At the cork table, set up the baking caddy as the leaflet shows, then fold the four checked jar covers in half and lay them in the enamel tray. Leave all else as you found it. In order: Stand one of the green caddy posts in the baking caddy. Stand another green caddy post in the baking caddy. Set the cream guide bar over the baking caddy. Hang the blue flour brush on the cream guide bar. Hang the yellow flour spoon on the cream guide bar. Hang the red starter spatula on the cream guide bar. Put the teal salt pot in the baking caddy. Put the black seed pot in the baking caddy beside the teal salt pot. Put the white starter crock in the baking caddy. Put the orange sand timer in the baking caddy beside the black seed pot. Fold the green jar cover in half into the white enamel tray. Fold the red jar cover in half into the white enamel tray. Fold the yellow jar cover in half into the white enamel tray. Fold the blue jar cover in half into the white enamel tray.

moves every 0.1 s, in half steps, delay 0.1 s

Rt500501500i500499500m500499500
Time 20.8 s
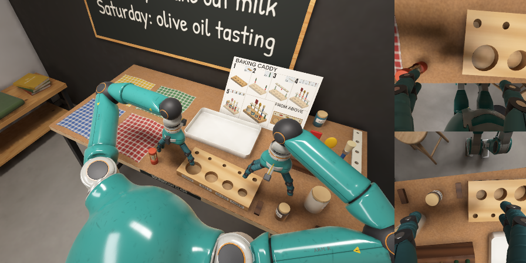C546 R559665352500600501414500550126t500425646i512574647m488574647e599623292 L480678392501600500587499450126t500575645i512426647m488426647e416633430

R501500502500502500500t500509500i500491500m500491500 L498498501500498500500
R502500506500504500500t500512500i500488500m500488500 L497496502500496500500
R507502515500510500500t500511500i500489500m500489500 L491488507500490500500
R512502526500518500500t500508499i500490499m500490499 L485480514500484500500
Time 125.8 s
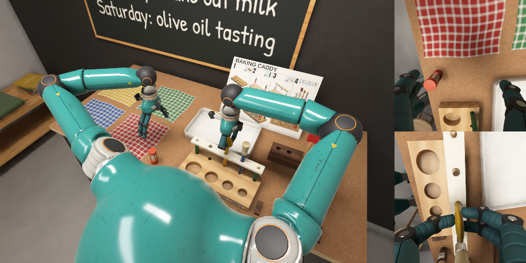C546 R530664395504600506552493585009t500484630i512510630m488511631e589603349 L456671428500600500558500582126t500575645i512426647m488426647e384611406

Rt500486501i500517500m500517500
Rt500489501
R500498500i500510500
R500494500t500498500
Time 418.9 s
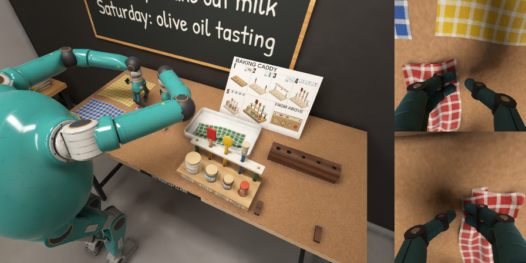C546 R467698481504600508453509412014t500484646i512515647m488515647e487632406 L427699502505600509547490588014t500516646i512485647m488485647e349632498

R499516506 L501514504503500498500
R500514503502500499500 L500510503
R501510502 L500510500
R500510500 L500510500
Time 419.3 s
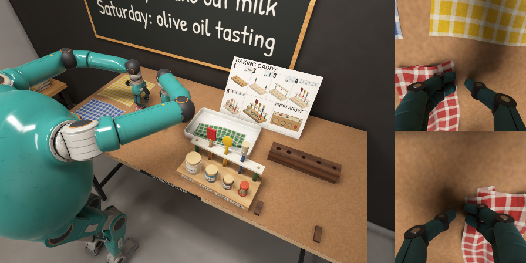C546 R467701482506599510454512412014t500484646i512515647m488515647e487634406 L427702502506599510546488588014t500516646i512485647m488485647e349633498

R499508498 L500508500
R500506500 L500506500
R500506500 L500506500
Li500499500
Ri500501501 Lm500499500
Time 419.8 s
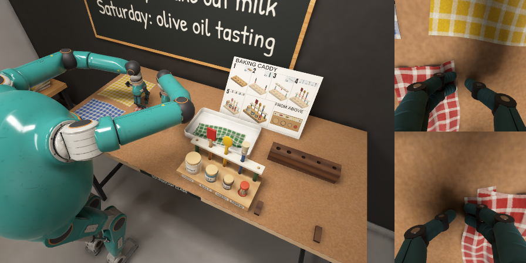C546 R467701482506599510454512412013t500484646i512514646m488514646e487634406 L427703502506599510546489588013t500516646i512486646m488486646e349634498

hold
Rm500501501
R504506505502500499500 L504504505502500499500m500498501
R506506511 L506504511i500498501
R512506519503500498500i500501501m500501501 L510504520503500498500
R517508525505500496500 L515506526505500496500
R519508528505500496500m500499500 L518506529506500498500m500502500
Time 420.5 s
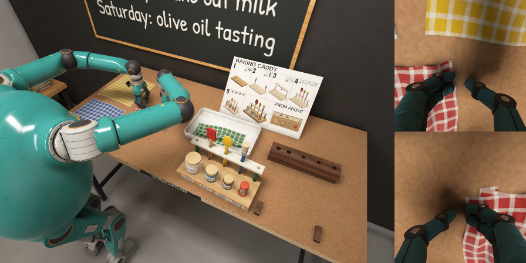C546 R468701484507599511454513412016t500484646i512519647m488517647e486634408 L428702504507599511546487588016t500516646i512484647m488482647e350634497

R520510530508500497500i500495500 L516506531506500498500i500501500
R522510531508500497500i500493500 L517506532508500497500m500505500
R522512531508500497500i500491499 L517506532508498497500m500505499
R522512531508500497500i500490499 L516506531506500498500m500506499
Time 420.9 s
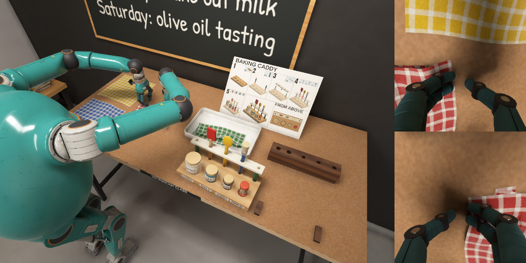C546 R471700489508599514454517413018t500484646i512521648m488516647e485635409 L431702509509599514546483587016t500516646i512484647m488482647e352634496

R522512528506500495500i500489498 L516506531506500498500
R518510524i500490498 L514506525i500502500m500502500
R512510516504500499500m500499499 L509506518503500498500m500499500
R507508509i500497499m500499500 L506506511503500498500i500503499
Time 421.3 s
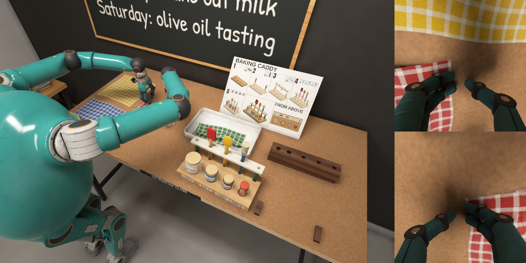C546 R474701494510598518454520413012t500484646i512511646m488516647e483636412 L434702514510598517546480587014t500516646i512483647m488487646e355634495

R505506504502500499500i500503500 Li500503499
Ri500505501 Li500503499m500499500
hold
Li500502500
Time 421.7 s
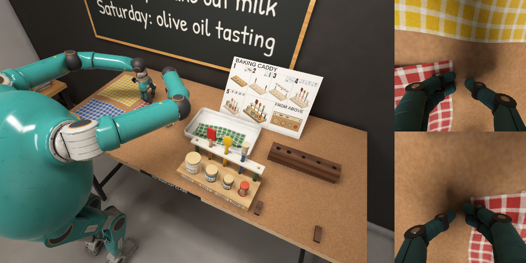C546 R474701495510598518454521414013t500484646i512513646m488516646e483636412 L435702515511598519545479586014t500516646i512485646m488486646e355634495

hold
Rm500498501 Li500501501
hold
R504500502e501492502 L500498503m500499501
R503494500 L501490502498500501500
R500482497498500501500 L499480498
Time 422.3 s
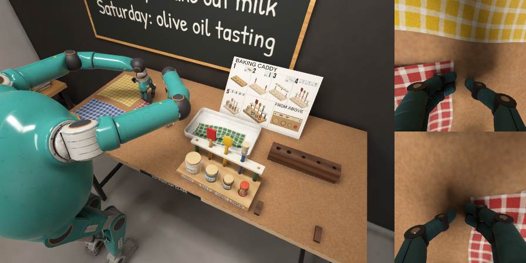C546 R475701495510598518454521414013t500484646i512514647m488514647e484635412 L434702515511598519545479586013t500516646i512486647m488485647e355634495

R497472492497500502500 L495472491497500502500i500499500
R487478480494500502500m500501500 L487480480494500502500
R480492465492500503500m500501499 L480492470492500503500
R481500462492500503500 L476500466494500505500m500501499
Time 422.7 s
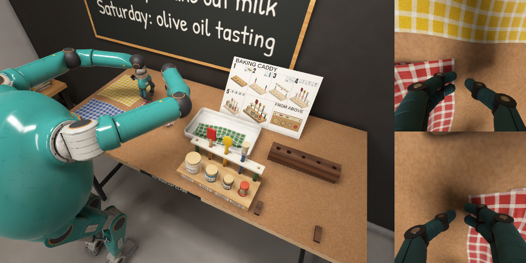C546 R473697493509598516454519413013t500484646i512514647m488514647e484632411 L433698513510598516546481587014t500516646i512486647m488484647e353632496

R483504465495500504500 L480504467495500504500
R486510475497500502500 L486510478497500502500
R493516488 L494516489
R498520497 L498520497
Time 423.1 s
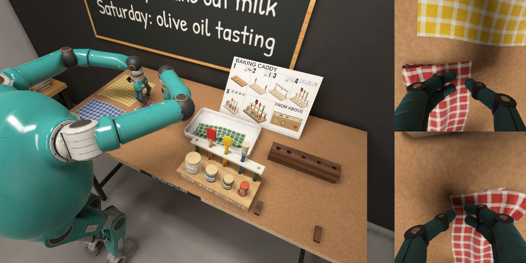C546 R470698485507599513454515412013t500484646i512514647m488515646e487633407 L429699506507599513546486588013t500516646i512485647m488486646e350632498

R497520500 L499520498
R499518498 L499516498
R499512498 L499512496
R499506498 L499508498
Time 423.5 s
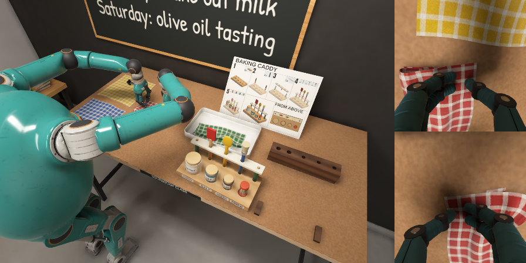C546 R469701485507599512454514412013t500484646i512514646m488515646e487634407 L428702506507599513546486588013t500516646i512485647m488486646e350634498

Li500499500
R500506500i500502501m500501501 L500504500
Lm500499501
Rm500502501 Li500498501
R504506505i500503501 L504504505i500497501
R507506509502500499500 L506504511502500499500m500498501
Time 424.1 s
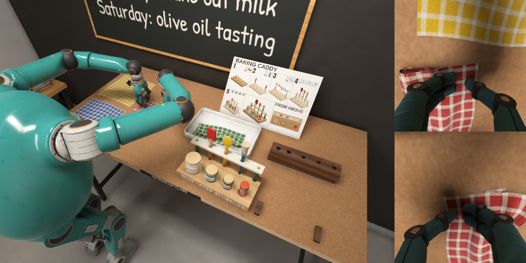C546 R469701485507599512454514412013t500484646i512514646m488514646e487635407 L428703506507599512546486588013t500516646i512486646m488485646e350634497

R513506520505500496500i500503501m500502501 L513504520505500496500i500497501
R519506528508500497500 L518504529506500495500
R523508533509500495500 L520506535509500495500
R525508536511500494500i500497500m500499500 L519506538509500495500i500502500m500501500
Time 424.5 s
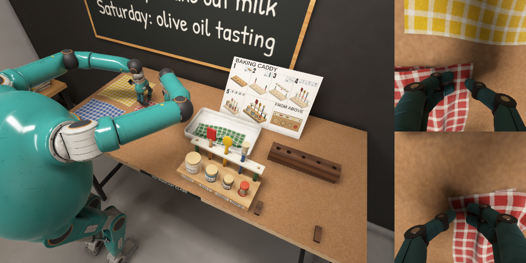C546 R472701489509598516454519413017t500484646i512520647m488517647e486635409 L431702510510598516546481587017t500516646i512481647m488484647e352634497

R524510537511500494500i500495500 L521508540511500494500i500504500
R525510536509500495500i500493500m500499500e491500512 L521508540509500493500i500505500
R525510536509500493500i500492500 L521506540511500494500i500506500
R525508536509500493500i500493500 L521506540511500494500i500506500
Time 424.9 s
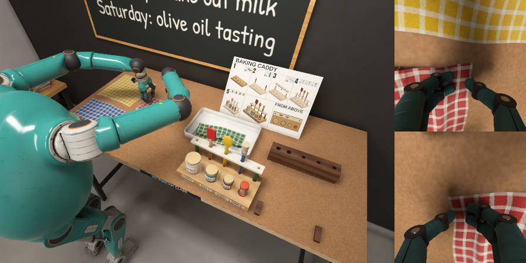C546 R476701496513597522455526415015t500484646i512517647m488516647e484635411 L435702518513597523545474586015t500516646i512483647m488485647e354634495

R521508534511500494500i500495500m500499500 L520506535508500494500
R524508534511500494500m500499500 L521504537508500494500i500503500
R524506534511500494500 L521504537511500494500
R523506533509500495500 L520504535511500494500
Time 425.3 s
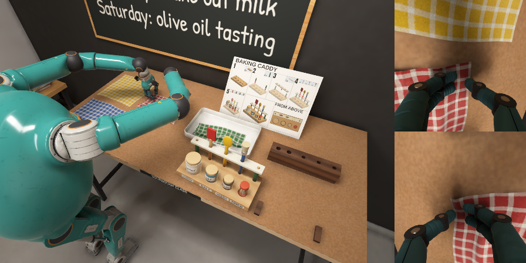C546 R480701503516594529456533417012t500484646i512512647m488515646e482636414 L439702525517594528544467584013t500516646i512487647m488485647e357635494

R523506533508500494500i500500499 L520504535509500495500i500499500
R521506534508500494500i500501500 L520502535509500495500i500498500m500500499
R516504528508500494500i500502500 L515502529509500495500
R515504519i500502500 L512502521i500498500
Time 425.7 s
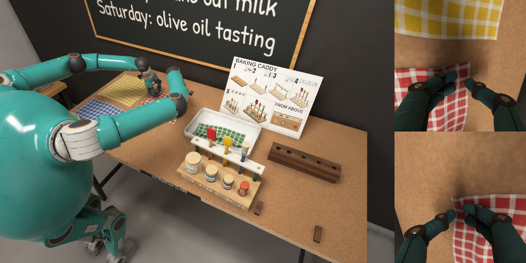C546 R484701509520592534457539418012t500484646i512513646m488514646e480637416 L443702531520592534543461582013t500516646i512486647m488485646e360636492

R510504513503500498500i500502500m500501501 L507502512503500498500i500498500m500500501
Ri500502500 Li500498500
Ri500502500
hold
Rm500502502
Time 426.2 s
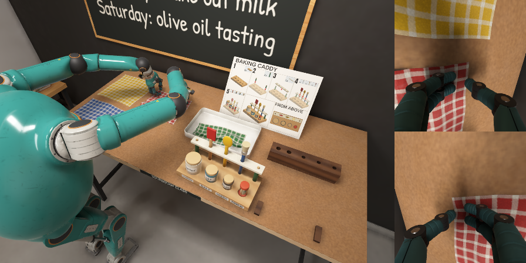C546 R485700511520591535458541419014t500484646i512515646m488514647e479637417 L444702532521591535542459581014t500516646i512485646m488485647e361636491

Ri500502501
hold
Ri500500501m500502501
R504506505502500499500 L502504506
R506506508 L506504511502500499500
R508508514503500498500 L509504515504500499500i500499501m500499500
R512508519505500496500m500502501 L510504520506500498500
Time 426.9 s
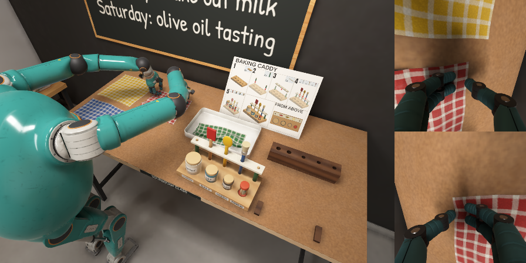C546 R486700512521591536458542419014t500484646i512515647m488515647e479637417 L445702534521591536542458580014t500516646i512485646m488485647e362636490

R512508516505500496500 L510504520505500496500
R511506514 L511504517503500498500
R509508511503502498500 L507504512
L503504508502500499500
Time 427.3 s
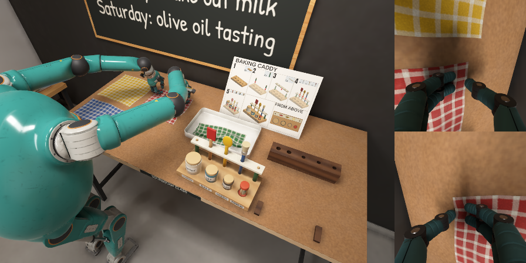C546 R487700514522590538459544420014t500484646i512515647m488515647e478638418 L446702537522590538541456580014t500516646i512485646m488484647e364637489

Ri500500499 Lm500501500
R502508503500500500500
hold
Rm500502501
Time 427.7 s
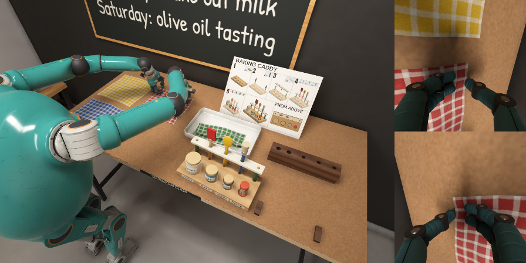C546 R488700515522589539459545421014t500484646i512515646m488515647e477638418 L446702537523589539541455579014t500516646i512485647m488485647e364637489

R502504503i500500501 L502502503i500500501
R501500502 L501498502
R502492499498500501500 L500490500
R500480497 L498480497498500501500
R495472494498500501500m500500499 L495472494497500502500
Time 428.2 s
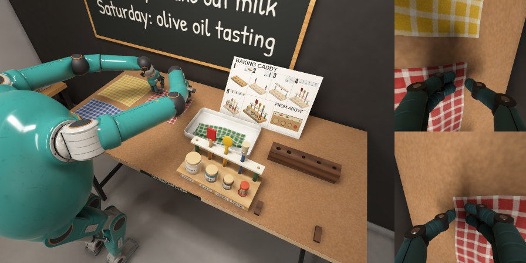C546 R488699515522590538458544420014t500484646i512515647m488516647e478638418 L446700537523589539541455579014t500516646i512484647m488485647e363636489

R493470491494500502500m500499499 L494470489495500504500i500500499
R490476480489500506500t500491500i500509500m500507500 L488476481489500506500t500509500i500492499m500491500
R483484468485500509500t500485500i500515500m500514500 L481482469485500509500t500515500i500485499m500485500
R478490459479500512500 L475490458481500512500
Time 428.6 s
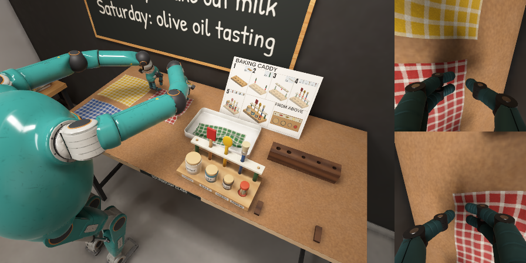C546 R485693510518593532457537418027t500477646i512521647m488521647e479634417 L444694532518593532543463582027t500523646i512479647m488479647e362632491

R476490453477500513500 L473492452477500513500
R474492450475500514500e506484495 L470494452475500514500
R474494450475500514500e503484498 L469494450475500514500i500499500
R475494451475500514500 L470494452475500514500
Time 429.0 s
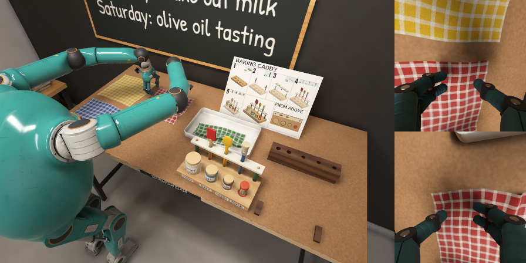C546 R479692499509599515454517413043t500469646i512530647m488530647e481631416 L437693521509598515546482587043t500531646i512470646m488471647e360630493

R476492453475500514500 L473492455477500513500
R481498462480500510500 L476498463481500512500
R487498477488500507500 L486498475488500507500
R494498489494500505500 L494498489
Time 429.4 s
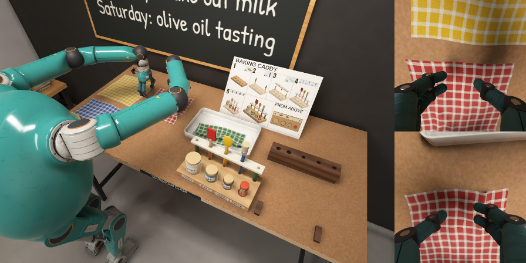C546 R475690490501600501454501411044t500469646i512530647m488530647e481630416 L432691513501600502547498588044t500531646i512470646m488470647e359630493

L498500497497500502500
R499502498
L502502499500500500500
hold
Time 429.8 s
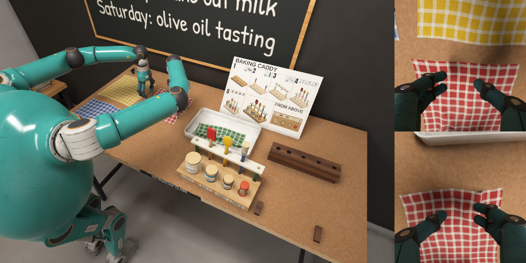C546 R474690490500600500454500411044t500469646i512530647m488530647e481630416 L432691512501600501547499588044t500531646i512470646m488470647e359630493

hold
R503504500 L500504503
R505510504 L501510504
R506518505 L505518506
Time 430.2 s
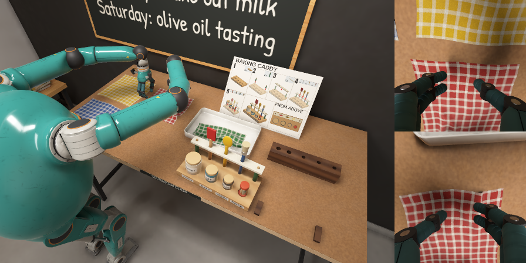C546 R475691490500600500454500411044t500469646i512530647m488530647e481630416 L432692513501600501547499588044t500531646i512470646m488470647e359630493

R509526508 L507526509
R512532509 L509532511
R512534509 L507532512
R509528505 L507526509
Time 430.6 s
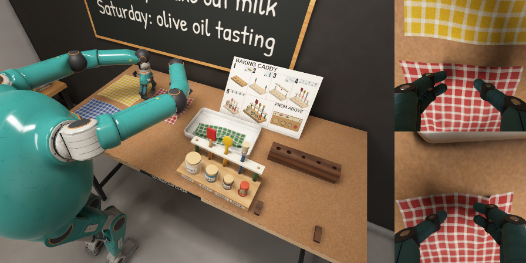C546 R477698492499600500454500411044t500469646i512530647m488530647e479634418 L434699515501600500547499588044t500531646i512470646m488470647e363634490

R505520504 L504518505
R504514502 L501514502
R500510500 L501512502
R500510500 L500512500
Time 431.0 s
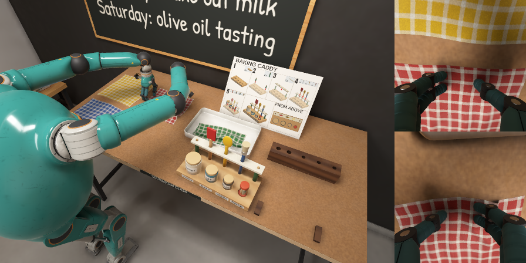C546 R478701492500600500454500411044t500469646i512530647m488530647e478636418 L434702516501600501547499588044t500531646i512470646m488470647e364636489

R500510500 L500510500
R500510500 L500508500
R500512500 L500508500
hold
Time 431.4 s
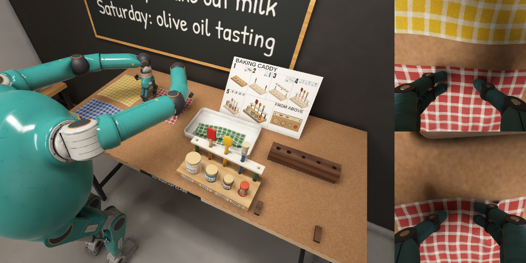C546 R478701492500600500454500411044t500469646i512530647m488530647e478636418 L434703516501600500547499588043t500531646i512471646m488471646e364636488

R500512500 Lm500499500
L501508502i500499501
Rt500499500
Lm500498501
Rm500501500
R500512500502500499500t500501500i500499500m500499500 L501510502t500499500m500499501
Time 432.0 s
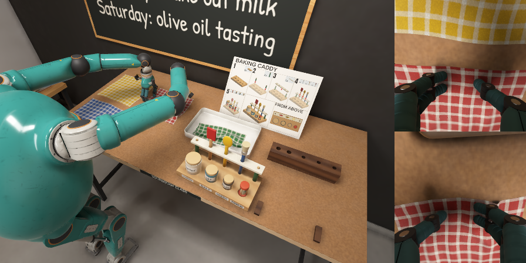C546 R478701492500600500454500411044t500469645i512530646m488530646e478636418 L434703516501600500547500589043t500531646i512470646m488471646e365636488

Rt500505500i500495500m500495500 Lt500495500i500504501m500504501
hold
Rt500505500 Lt500495500i500504500m500505500
Rt500505500i500496500m500495500 Lt500495500i500505500m500505500
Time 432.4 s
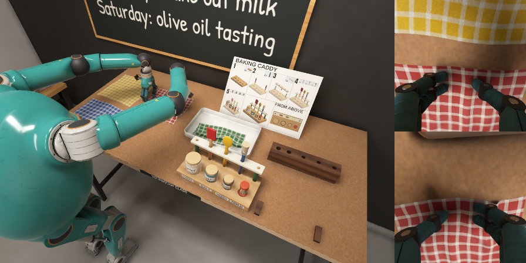C546 R478701492500600501454501411039t500472646i512528646m488528646e478636418 L434703515500600500547500588037t500526646i512472647m488473647e365636488

Rt500505500i500495500 Lt500495500i500505500m500506500
Rt500505500m500499500 Lt500494500
Rt500506500i500499500 Lt500494500i500501500m500501500
Rt500503500 Lt500494500
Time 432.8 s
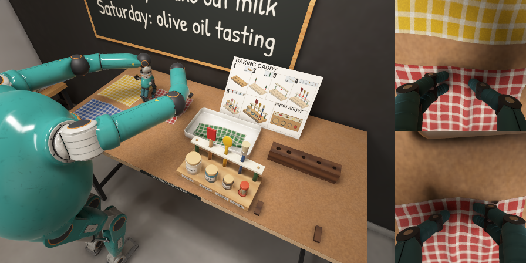C546 R478701492500600501454501411037t500474646i512529647m488528647e478636418 L434703515500600500547500588031t500521646i512473647m488473647e365636488

Rt500513496i500490498m500490498 Lt500494500
Rt500523490i500481495m500481495 Lt500493500i500501500
Rt500529486i500474492m500475492 Lt500492497i500506499m500506499
Rt500521489i500476493m500479493 Lt500481492i500516496m500516496
